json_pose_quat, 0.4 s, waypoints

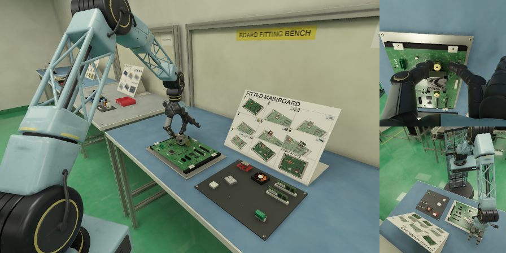R 798 8 56, 0 0 -100, 85 -53 -1, 30, tips 0 -32 177, 30 125 157, 0 22 178, -30 123 158. Base. Camera -104 -378 527, 86 30 -41, 31 -95 -5
{"arm": {"position": [0.798, 0.008, 0.056], "rotation": [0.002, -0.875, -0.484, 0.002], "gripper": 0.030, "thumb": [0.000, -0.032, 0.177], "index": [0.030, 0.125, 0.157], "middle": [0.000, 0.022, 0.178], "ring": [-0.030, 0.123, 0.158]}, "base": [0.000, 0.000, 0.000]}

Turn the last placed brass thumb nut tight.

{"arm": {"position": [0.776, 0.028, 0.055], "rotation": [0.000, -0.876, -0.482, -0.001], "gripper": 0.022, "thumb": [0.000, -0.023, 0.176], "index": [0.030, 0.124, 0.157], "middle": [0.000, 0.023, 0.178], "ring": [-0.030, 0.125, 0.156]}}
